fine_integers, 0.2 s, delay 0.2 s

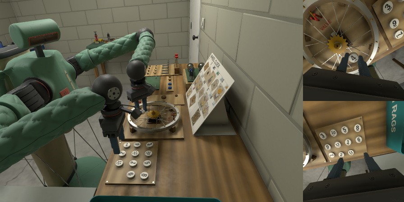R 582 -465 128, 0 0 -100, 1 -100 0, 62. L 614 -174 81, 0 0 -100, -76 -66 0, 28. Base. Camera 780 -946 559, -13 87 -48, 99 10 -8
58202,-46490,12826,31399,212,-16,6194,61438,-17420,8148,-28543,13020,-17,2829,0,0,0

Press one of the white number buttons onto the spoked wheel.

58207,-46566,12780,31404,211,-6,6194,60675,-25237,7875,-27401,15444,22,1841,3,-1,2
